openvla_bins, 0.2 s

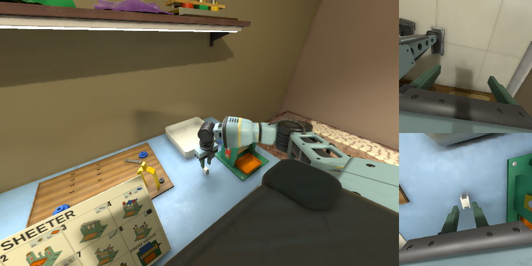R 33 163 701, 0 81 58, 81 -34 47, 31. L -255 997 373, 1 81 59, -83 33 -44, 110. Base. Camera 1442, 0 -81 -59

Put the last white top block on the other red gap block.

128 137 134 128 130 128 73 128 128 128 128 128 128 255 128 128 128
